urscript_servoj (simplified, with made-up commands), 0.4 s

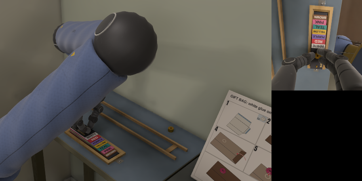R joints 142 27 -109 132 -63 37 0, 496 -44 55, 1 0 -100, -96 -27 -1, 7, tips 0 -16 176, 15 10 178, -15 17 178. Torso joints 387. Base. Camera 90 -1007 775, 46 74 -48, 86 -51 4
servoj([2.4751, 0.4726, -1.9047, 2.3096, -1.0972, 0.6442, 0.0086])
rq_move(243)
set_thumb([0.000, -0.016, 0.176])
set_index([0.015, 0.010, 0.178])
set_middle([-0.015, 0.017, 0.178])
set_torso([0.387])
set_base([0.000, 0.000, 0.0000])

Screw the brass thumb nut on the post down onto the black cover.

servoj([2.4527, 0.4791, -1.8756, 2.3087, -1.1309, 0.6471, 0.7839])
rq_move(255)
set_thumb([0.000, -0.012, 0.175])
set_index([0.015, 0.007, 0.177])
set_middle([-0.015, 0.012, 0.177])
set_torso([0.385])
set_base([0.000, 0.000, 0.0002])
